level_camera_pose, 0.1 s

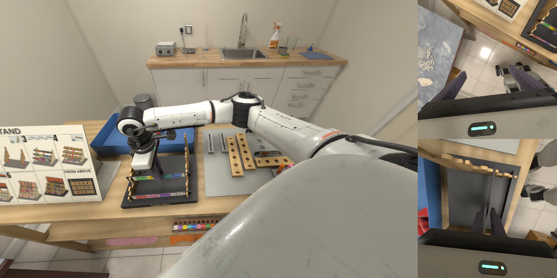R -191 475 278, 0 100 0, 9 0 -100, 18. L -450 238 -33, 0 100 0, 80 0 60, 128. Base. Head -37 45. Camera 561, 0 71 71, 100 0 0
R452619320500600500509500400018 L388559242500600500580500560128 B500500500 E500500

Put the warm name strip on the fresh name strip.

R453613320500600500509500400018
